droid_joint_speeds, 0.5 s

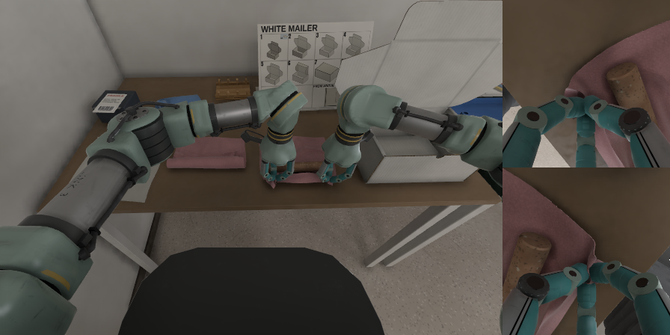R joints 79 44 -84 104 117 -109 -85, 488 -226 35, 0 0 -100, -100 0 0, 1, tips 0 -5 147, 7 6 147, -9 6 143. L joints 79 2 -84 81 -140 115 46, 492 -67 36, 0 1 -100, 99 11 0, 0, tips 0 4 148, 4 -5 146, -10 -6 147. Torso joints 307. Base. Head 0 50. Camera 104 -2 537, 64 0 -77, 0 -100 0

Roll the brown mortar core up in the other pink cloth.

[0.05, -0.04, 0.00, -0.11, 0.09, -0.05, -0.05, 0.89, 0.000, 0.000, 0.000, 0.000, 0.000, 0.000, 0.000, 0.000, 0.000, 0.05, -0.01, 0.00, -0.07, 0.07, 0.00, -0.14, 0.81, 0.000, 0.000, 0.000, 0.000, 0.000, 0.000, 0.000, 0.000, 0.000, 0.000, 0.000, 0.000, 0.000, 0.00, 0.00]
